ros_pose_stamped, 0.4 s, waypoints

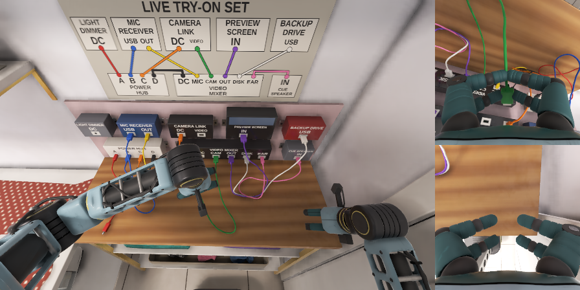R 339 -317 85, 35 -1 -94, -2 -100 0, 26, tips 19 -21 110, 19 21 109, -19 21 109, -19 -21 109. L 410 62 166, 33 2 -94, -31 95 -9, 0, tips 19 5 108, 19 -6 108, -19 -15 108, -19 15 108. Base. Head 0 49. Camera 130 -1 670, 66 0 -75, 0 -100 0
right_pose: {position: {x: 0.3394, y: -0.3171, z: 0.0852}, orientation: {x: 0.984, y: -0.010, z: 0.176, w: 0.002}}
right_gripper: {position: 0.0258}
right_thumb: {thumb_x: 0.0186, thumb_y: -0.0212, thumb_z: 0.1095}
right_index: {index_x: 0.0186, index_y: 0.0208, index_z: 0.1090}
right_middle: {middle_x: -0.0186, middle_y: 0.0208, middle_z: 0.1087}
right_ring: {ring_x: -0.0186, ring_y: -0.0211, ring_z: 0.1088}
left_pose: {position: {x: 0.4097, y: 0.0617, z: 0.1658}, orientation: {x: -0.162, y: 0.973, z: -0.018, w: 0.166}}
left_gripper: {position: 0.0000}
left_thumb: {thumb_x: 0.0186, thumb_y: 0.0048, thumb_z: 0.1078}
left_index: {index_x: 0.0186, index_y: -0.0059, index_z: 0.1079}
left_middle: {middle_x: -0.0186, middle_y: -0.0151, middle_z: 0.1084}
left_ring: {ring_x: -0.0186, ring_y: 0.0147, ring_z: 0.1081}
base: {forward: 0.0000, left: 0.0000, turn_left: 0.000}
head: {pan: 0.001, tilt: 0.848}

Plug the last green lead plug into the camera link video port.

right_pose: {position: {x: 0.3397, y: -0.3169, z: 0.0851}, orientation: {x: 0.984, y: -0.010, z: 0.176, w: 0.001}}
right_gripper: {position: 0.0260}
right_thumb: {thumb_x: 0.0186, thumb_y: -0.0211, thumb_z: 0.1096}
right_index: {index_x: 0.0186, index_y: 0.0206, index_z: 0.1089}
right_middle: {middle_x: -0.0186, middle_y: 0.0206, middle_z: 0.1086}
right_ring: {ring_x: -0.0186, ring_y: -0.0209, ring_z: 0.1086}
left_pose: {position: {x: 0.4968, y: 0.0547, z: 0.1870}, orientation: {x: -0.006, y: 0.998, z: 0.000, w: 0.064}}
left_thumb: {thumb_x: 0.0186, thumb_y: -0.0040, thumb_z: 0.1003}
left_index: {index_x: 0.0186, index_y: 0.0074, index_z: 0.0968}
left_middle: {middle_x: -0.0186, middle_y: 0.0001, middle_z: 0.0969}
left_ring: {ring_x: -0.0186, ring_y: 0.0002, ring_z: 0.0970}
base: {forward: 0.0001, left: -0.0001, turn_left: 0.000}
